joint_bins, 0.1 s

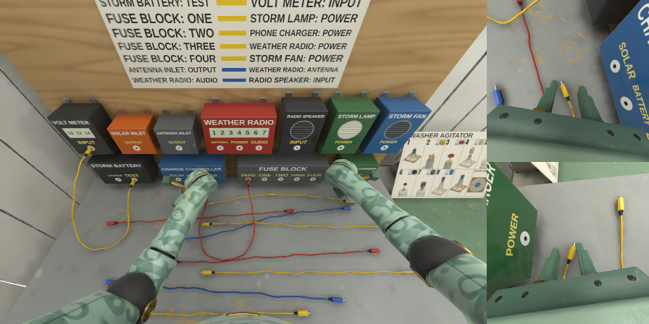R joints 36 26 -39 61 35 -100 131, 518 -418 846, 14 -56 -81, -98 -22 -1, 31. L joints 22 -4 -18 74 2 -109 120, 492 231 855, 24 53 -81, 92 -39 2, 38. Torso joints 440. Base. Head 0 47. Camera 115 0 1476, 68 0 -74, 0 -100 0

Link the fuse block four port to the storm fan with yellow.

131 124 127 117 125 132 128 71 130 128 127 120 126 132 129 87 128 128 128 128 128 128
